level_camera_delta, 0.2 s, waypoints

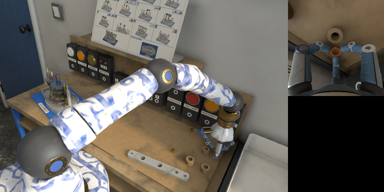R 341 676 647, 0 100 0, 34 0 94, 27, tips 0 -22 132, 18 10 132, -18 10 132. Base. Camera 685, 4 55 84, 100 -7 0

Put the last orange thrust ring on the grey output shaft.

R500495500500500500484t500504498i495497497m505497497 B500500500
